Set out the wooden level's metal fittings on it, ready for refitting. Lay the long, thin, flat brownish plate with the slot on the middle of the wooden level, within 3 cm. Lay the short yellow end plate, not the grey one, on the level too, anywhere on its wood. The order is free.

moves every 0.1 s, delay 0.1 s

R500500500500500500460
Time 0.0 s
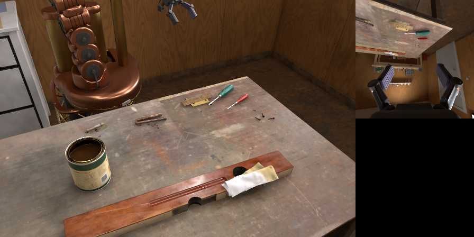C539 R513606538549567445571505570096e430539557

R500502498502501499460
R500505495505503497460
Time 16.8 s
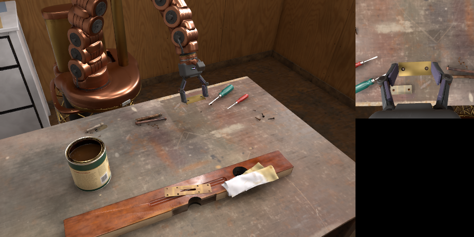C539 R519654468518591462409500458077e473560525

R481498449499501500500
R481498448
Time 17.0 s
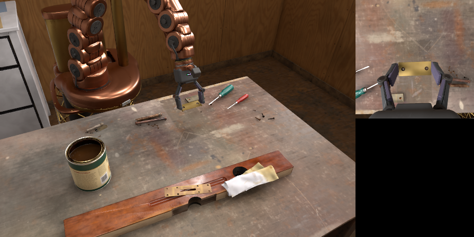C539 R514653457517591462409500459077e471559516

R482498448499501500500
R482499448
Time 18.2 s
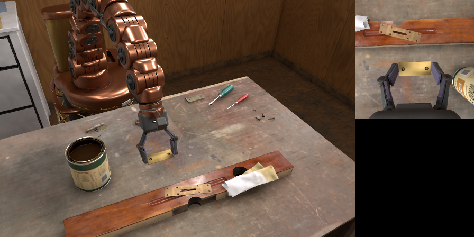C539 R490651392516591462407500462077e453567463

R482500448
R483504450498501500500
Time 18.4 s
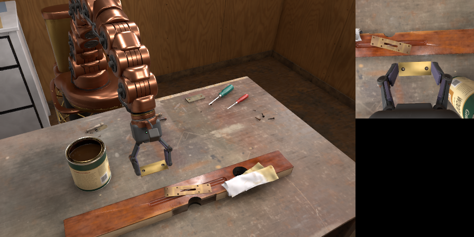C539 R486650381516591462407500462077e450571454

R484510453
R489520464498501499500
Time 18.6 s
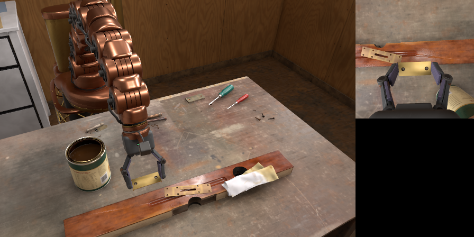C539 R482652371515591461407500463077e449576447

R493526476
R498524489499500500500
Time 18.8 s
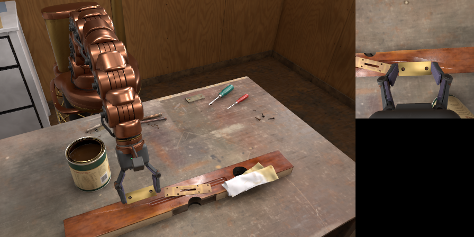C539 R480657365516591461407500464077e448581443

R501519497
R502509501
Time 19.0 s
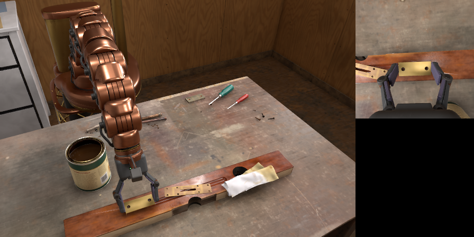C539 R480662364515590460407500463077e448584441

R501503501
hold
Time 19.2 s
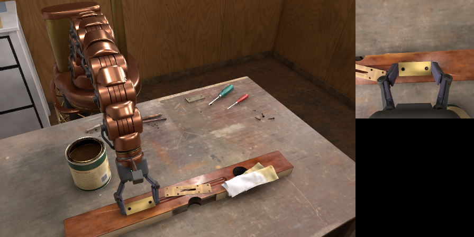C539 R480662364515590460407500463077e448584441

hold
R501500500500500500519
R500499500
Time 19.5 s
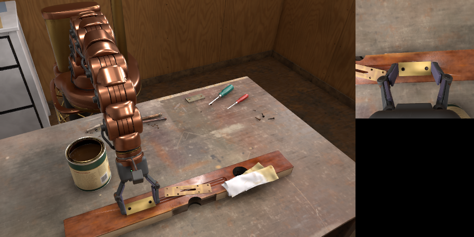C539 R480662364516590460407500463077e449584441

R500498500
R500497500
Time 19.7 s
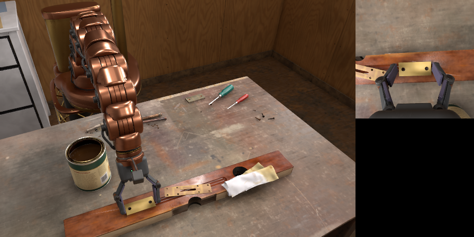C539 R480662364515590460407500463088e448584441

R500491500
R500484501
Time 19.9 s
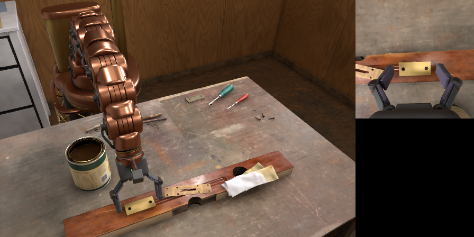C539 R480661364515590460407500463096e448583442

R499476503
R497471506
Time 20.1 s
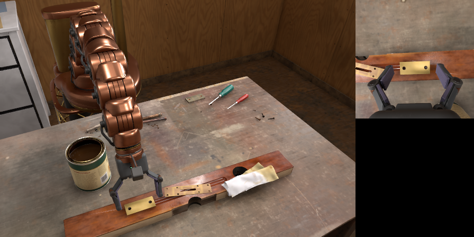C539 R480657365516590460407500463096e448581443

R496469509
R495472511
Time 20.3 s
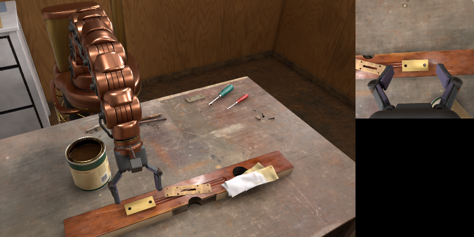C539 R479650366516590460407500463096e447576445

R496478510
R496482508
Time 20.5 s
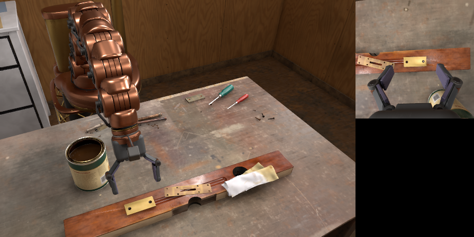C539 R478645369516590460407500463096e446572448

R498490504
hold
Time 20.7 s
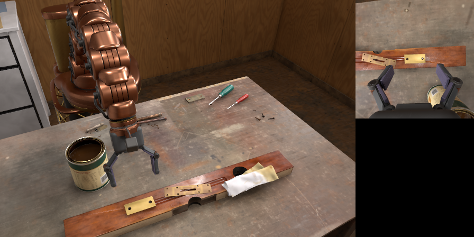C539 R478641370516590460407500463096e445571449

R500501500
hold
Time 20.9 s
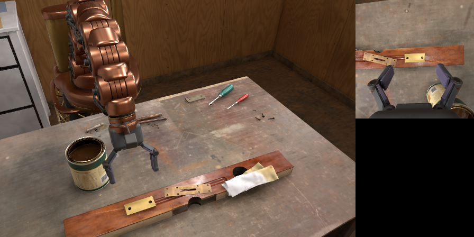C539 R478641370516590460407500463096e445571449

hold
hold
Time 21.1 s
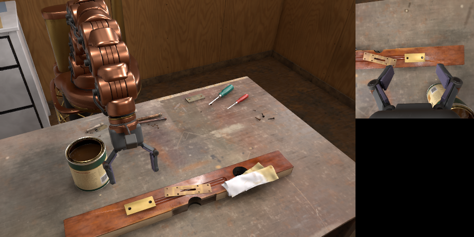C539 R478641370516590460407500463096e445571449

hold
hold
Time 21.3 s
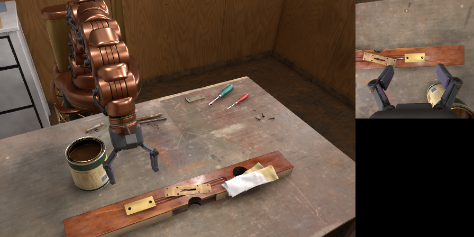C539 R478641370515590460407500463096e445571449

hold
hold
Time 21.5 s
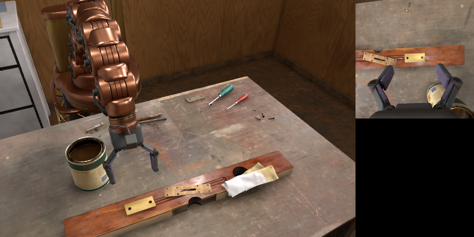C539 R478641370515590460407500463096e445571449

hold
hold
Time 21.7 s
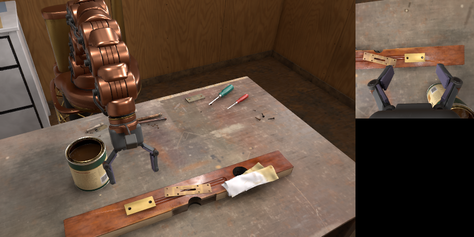C539 R478641370515590460407500463096e445571449

done
